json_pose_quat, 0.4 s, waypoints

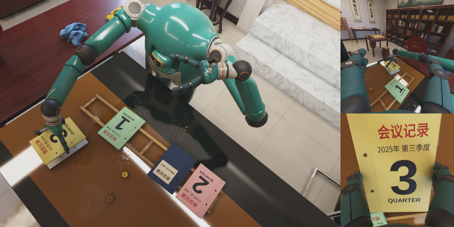R 716 -232 832, 20 -5 -98, -27 -96 -1, 126, tips 0 -83 141, 12 80 143, -12 81 143. L 390 173 1281, 58 -81 -7, -81 -58 6, 126, tips 0 75 145, 12 -74 147, -12 -74 147. Base. Camera 879 384 1904, -47 -19 -86, -51 85 9
{"right": {"position": [0.716, -0.232, 0.832], "rotation": [0.009, 0.985, -0.135, 0.104], "gripper": 0.126, "thumb": [0.000, -0.083, 0.141], "index": [0.012, 0.080, 0.143], "middle": [-0.012, 0.081, 0.143]}, "left": {"position": [0.390, 0.173, 1.281], "rotation": [0.331, 0.658, -0.317, 0.597], "gripper": 0.126, "thumb": [0.000, 0.075, 0.145], "index": [0.012, -0.074, 0.147], "middle": [-0.012, -0.074, 0.147]}, "base": [0.000, 0.000, 0.000]}

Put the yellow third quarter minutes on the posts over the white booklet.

{"right": {"position": [0.716, -0.232, 0.831], "rotation": [0.010, 0.985, -0.135, 0.107], "thumb": [0.000, -0.060, 0.149], "index": [0.012, 0.062, 0.149], "middle": [-0.012, 0.061, 0.150]}, "left": {"position": [0.390, 0.172, 1.281]}}
